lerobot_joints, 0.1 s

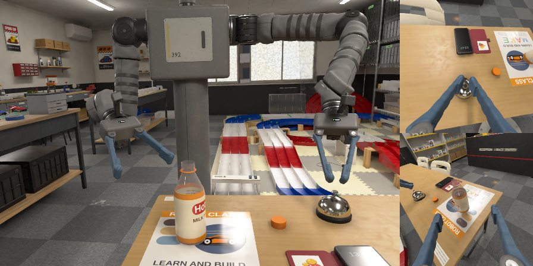R joints 4 5 -3 112 -163 76 -55, 578 -115 844, 68 54 -50, 62 -78 0, 124. L joints 87 62 -122 100 -140 28 42, 603 337 801, 58 -21 -79, -34 -94 0, 12. Camera 1216 2 1049, -98 2 -21, 3 100 -3
{"right_j1.pos": 3.8, "right_j2.pos": 4.9, "right_j3.pos": -2.6, "right_j4.pos": 112.0, "right_j5.pos": -163.4, "right_j6.pos": 75.6, "right_j7.pos": -54.9, "right_grip.pos": 100, "left_j1.pos": 86.5, "left_j2.pos": 61.5, "left_j3.pos": -121.8, "left_j4.pos": 100.4, "left_j5.pos": -140.1, "left_j6.pos": 27.9, "left_j7.pos": 42.2, "left_grip.pos": 10}

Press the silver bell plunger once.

{"right_j1.pos": 3.8, "right_j2.pos": 4.9, "right_j3.pos": -2.6, "right_j4.pos": 112.0, "right_j5.pos": -163.3, "right_j6.pos": 75.6, "right_j7.pos": -54.9, "right_grip.pos": 100, "left_j1.pos": 85.2, "left_j2.pos": 61.2, "left_j3.pos": -121.2, "left_j4.pos": 99.7, "left_j5.pos": -141.1, "left_j6.pos": 27.4, "left_j7.pos": 43.0, "left_grip.pos": 0}
